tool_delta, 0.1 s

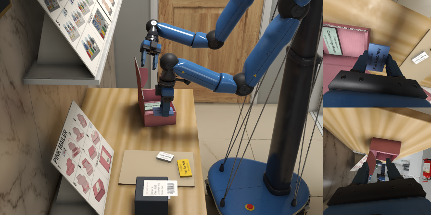R -55 918 1837, -8 57 -82, 91 37 17, 50. L 20 956 1495, -7 100 -1, 12 0 -99, 51. Base. Camera 1061, 0 53 85, 100 -1 0

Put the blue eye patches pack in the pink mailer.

R501500500 L496441504500505496492 B500500500
